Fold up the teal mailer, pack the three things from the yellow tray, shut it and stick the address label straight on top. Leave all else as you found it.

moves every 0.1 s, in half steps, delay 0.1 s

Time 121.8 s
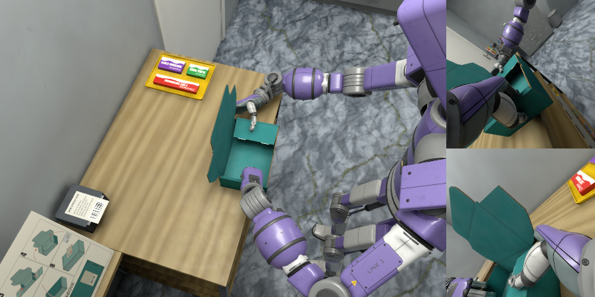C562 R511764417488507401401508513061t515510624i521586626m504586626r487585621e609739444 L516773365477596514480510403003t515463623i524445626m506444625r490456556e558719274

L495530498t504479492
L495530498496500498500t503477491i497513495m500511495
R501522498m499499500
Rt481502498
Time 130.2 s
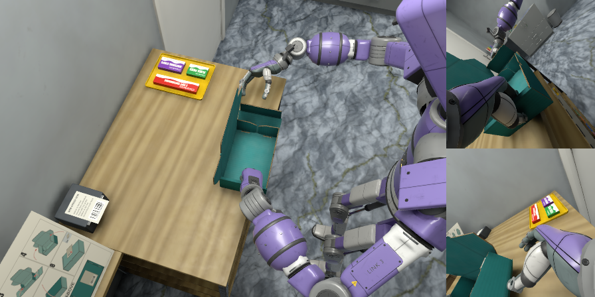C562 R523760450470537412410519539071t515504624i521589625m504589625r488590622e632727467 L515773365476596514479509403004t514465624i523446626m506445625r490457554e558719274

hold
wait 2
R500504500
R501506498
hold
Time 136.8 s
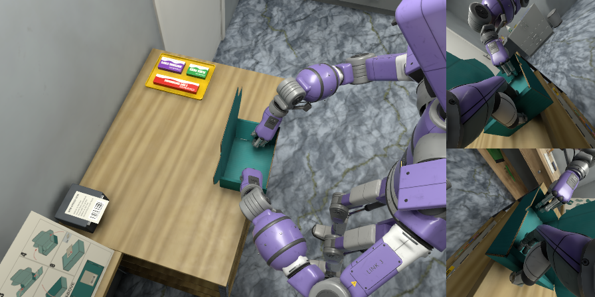C562 R529773416474589536460524412048t515515624i523578625m507579625r490540566e612734454 L515773365476596514479509403004t514465624i524446626m506445625r490457554e558719274

R499502506t500499500m500495500
R499500506t500506499i500496499m500497499
R499500506t501508499i500496500m500497499r500501498
R499500506t501506499m500498499
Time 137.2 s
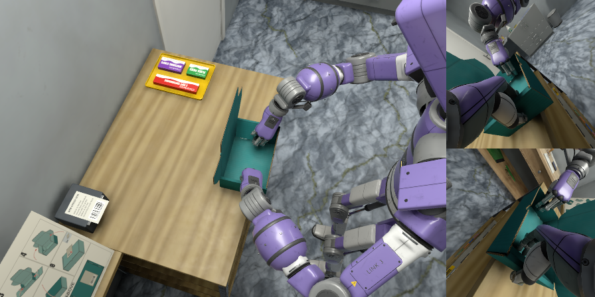C562 R529773417474589536460524412041t515520624i523576625m506575625r490540566e613734455 L515773365476596514479509403004t514465624i524446626m506445625r490457554e558719274

R499500506t500504500i500496500m500496499r500500498
R499500506t500503500i500494499m500495499r500500498
R501500507t500503500i500496500m500496500
R501502507t500503500i500496500m500497500
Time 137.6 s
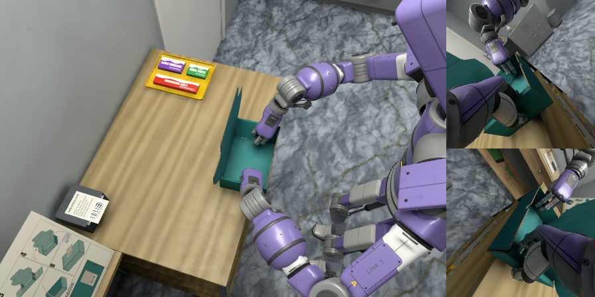C562 R529773418474589536460524412032t516525624i523573625m506572624r490541563e613734456 L515773365476596514479509403004t514465624i524446626m506445625r490457554e558719274

R499502506t500503500m500497500
Rt500503499i500496499m500496499
R499500502498500499500t500503499i500496499m500496499
Ri500496499m500496499
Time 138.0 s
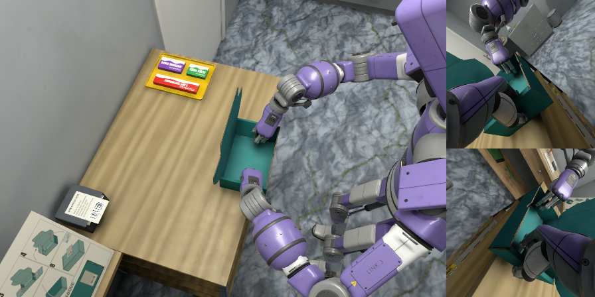C562 R529773418474590536460524412027t516529623i524571625m506570625r490541563e614734456 L515773365476596514479509403004t514465624i524446626m506445625r490457554e558719274

hold
hold
R500498500495498502500
R501496503489494504500m500497500
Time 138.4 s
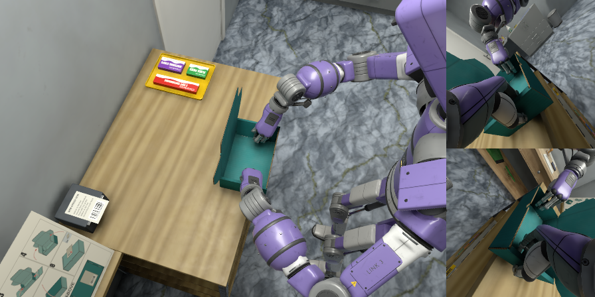C562 R529773418474590534460522411024t516530623i524569625m506569624r490541563e614733456 L515773365476596514479509403004t514465624i524446626m506445625r490457554e558719274

R501496503485492504500t500502500
R501498503484494506500t500503500i499497500m500497499 L502514496
R501498503484494506500t500504500i499496500m500496499
R501498503485494504500t500505499i500496500m500495499r500500499
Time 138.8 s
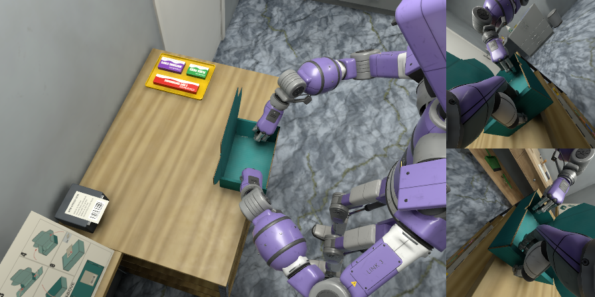C562 R530773418469592525463512408023t516530623i523569625m506567625r490541563e618733459 L515773365476596514479509403004t514465624i524446626m506445625r490457554e558719274

R499500502490496502500t500507498i500495499m500495499
R499500502t500509498i500494499m500495499
Rt500509498m499495499
Rt501510497i499495499m499494498r500500499
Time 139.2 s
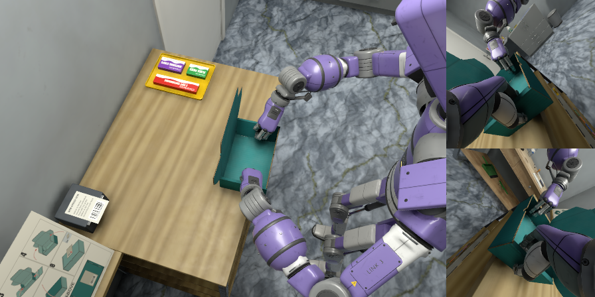C562 R530772419467593518466506406017t516533623i524565625m507564624r490541562e619733459 L515773364476596514479509403004t514465624i524446626m506445625r490457554e558719274

Rt501511497i499495499m500494498
Rt501513496i499495499m500494498
Rt501514496i500495499r500501499
Rt501515495i500495499m500494498
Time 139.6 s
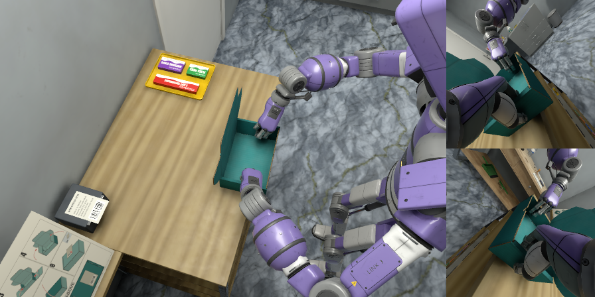C562 R530772419467593519465507406011t516535623i523561624m506561624r490541561e619733459 L515773364476596514479509403004t514465624i524446626m506445625r490457554e558719274

Rt502516494m500494498
R497500497497498501500t502517494i499494498m499493498r500500499
R499500497492496503500t502519493i499494498m499492497
R501498498485494504500t502520492i499493498
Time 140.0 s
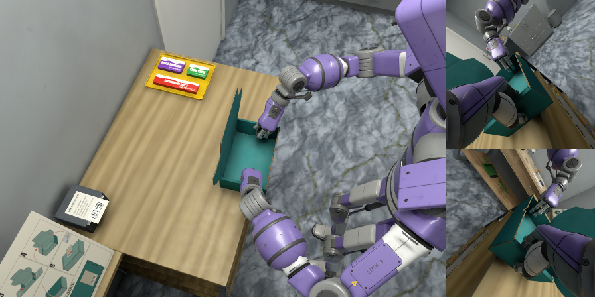C562 R530772419466593516467504406008t516536623i523559624m506559624r490542559e620732460 L515773364476596514480509403004t514465624i524446626m506445625r490457554e558719274

R501498498482492507500t502521492m500492497r500500499
R499498497480492506500t502521491i499495498m500492497
R499498497480492506500t503522491i499494498m500491497
R499496497482492505500t503523490i499492498m499490496
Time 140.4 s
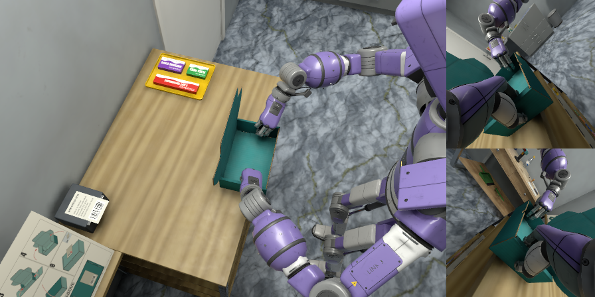C562 R530772419462593504471493405004t515538622i523557624m506558624r490542559e623732461 L515773364476596514480509403004t514465624i524446626m506445625r490457554e558719273

R499498497489496504500t503524489i499492497m499489495r500501499
R498498495495498502500t503525488i499491496
R498500495t503526488m500488494
Ri499490496m499487493r500500499
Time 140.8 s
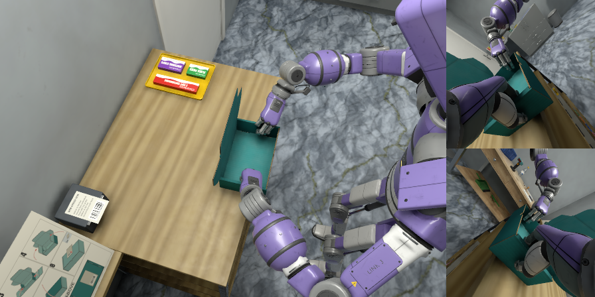C562 R530771420460592498474486404004t515539622i523557624m506558625r490543558e624732461 L515773364477596514480509403004t514465624i524446626m506445625r490457554e558719273

Rt504527487
Rt504528486i498489496m499486493
R498500495498500499500
R497504497500502491500t503526488i498490496m500487493r500501499
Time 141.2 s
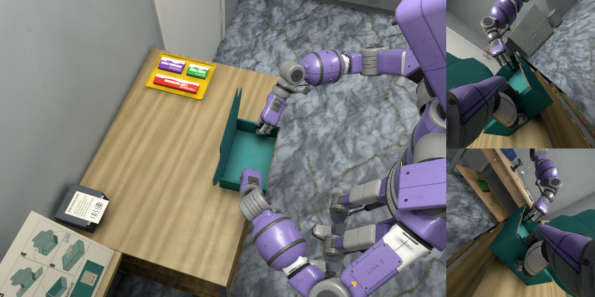C562 R530771420461592497474486405003t515539622i523557624m506558625r490542557e624732461 L515773364477596514480509403004t514465624i524447626m506445625r490457554e558719273

R495506498501502483500t503524489i498491496m499488494
R494508499501502478500t503522490i498492497m499489494
R493510501503502479500t503521491i499493497
R495514502t503520491m500490495
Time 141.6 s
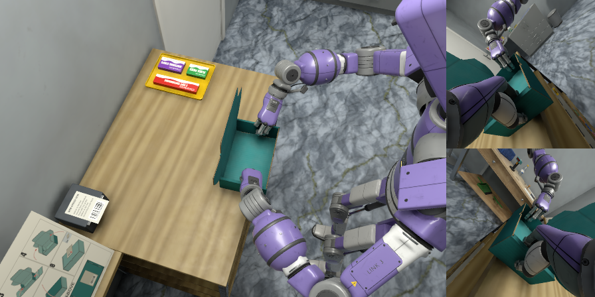C562 R530773420472596499471490405004t515539622i523557624m506558624r490543556e618731460 L515773364476596514480509403004t514465624i524447626m506445625r490457554e558719274

R497518501501502494500t502520492
R500524500t502519492
R500528500m499490496 L502516496
R500528500
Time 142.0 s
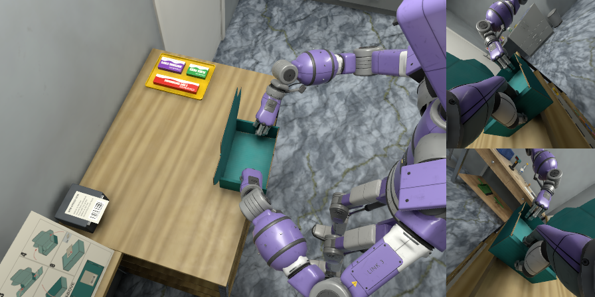C562 R530773420473596499470491405004t515539622i523557624m506558624r490544556e618731460 L515773364476596514480509403004t514465624i524447626m506445625r490457555e558719274

hold
Rt502518493
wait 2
Rt502515494i499494498m500492497
R500530500t501511496i499496499m500494498 L501514498
Rt501508497i499498499m500495498
Rt501506498i499499500m500496499
Rt501505499m500497499
R502532501t500505499i501500500m499498499
Rt500504499m499498500
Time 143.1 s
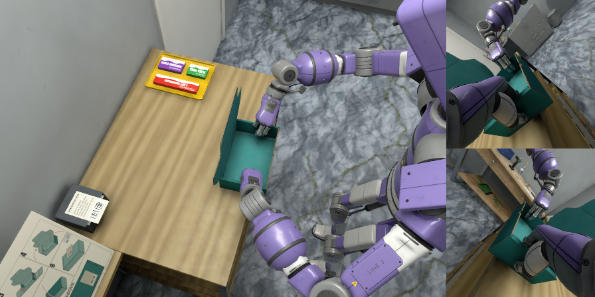C562 R529773420472596499470490405006t515537623i523557624m507558624r490544555e618732460 L515773364476596514480509403004t514465624i524446626m506445625r490457555e558719274

Ri500501500m500499500
R503532503t500504499r500499502
Rr500499503
Rt500503499
L501516498
Lm500509495
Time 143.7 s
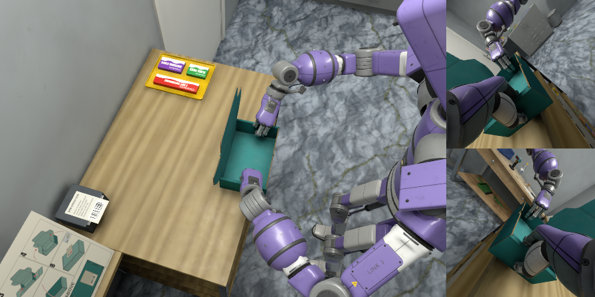C562 R529773420471596499470490405007t515536623i523558624m507558625r490543555e618732460 L515773364476596514480509403004t514465624i524446626m507445625r490457555e558719274

R503534503t501505499i500499500r500499504
R503536503t501509497i500497499m499496498r500499503
R503540503t501510497r500500502
R503542503
hold
R503544503
Rr500500501
Rm500496499
hold
R505542504
hold
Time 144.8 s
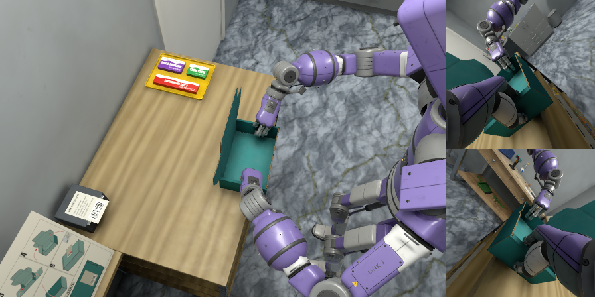C562 R529773419471596499471490405006t516536623i523557624m506557624r490543554e618732460 L515773364476596514480509403004t514465624i524446626m507445625r490457555e558719274

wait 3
R505540504
R503532503
R503524503
R503518503 Lt503475490m499510495
R503514503
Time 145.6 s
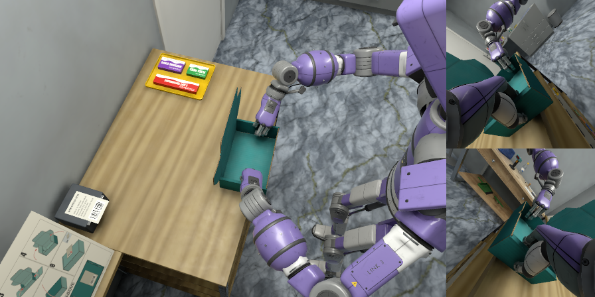C562 R529773420472596500471491405006t515536623i523557624m506558624r490544554e617732460 L515773364476596514480509403004t514465624i524447626m507445625r490457554e558719274

Rt501510497
R501514503
Ri499498499m500495498
hold
L497502501500500500500t502482494i499506498m499507497r500500501
R501510503 L500508500499500497500t501495498i500502499m500502499
L501514498498500495500t500501500i500499500m500499500
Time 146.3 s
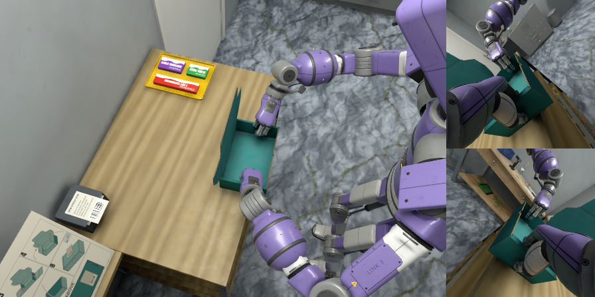C562 R529773420473596499470491405006t515537623i523557624m506558625r490544555e617732460 L515773364475596514479509403004t514465624i524446626m506445625r490456555e558719274

L503514497t500501500
Lt500501500i499498500m500498500
Lt500502500i499498500m500498500
Lt500505499i500492499m500494499r500501502
